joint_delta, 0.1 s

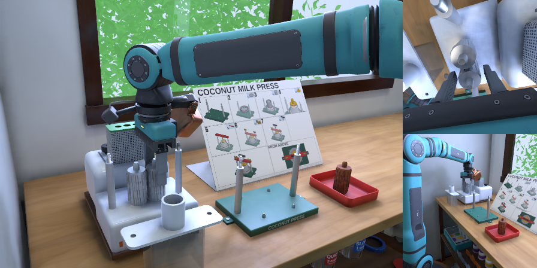R joints -34 -1 101 0 80 124, 543 327 962, 0 0 -100, 100 0 0, 54. Camera -53 550 1265, 83 -46 -32, -48 -88 2

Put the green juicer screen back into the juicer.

R501500452500549499510
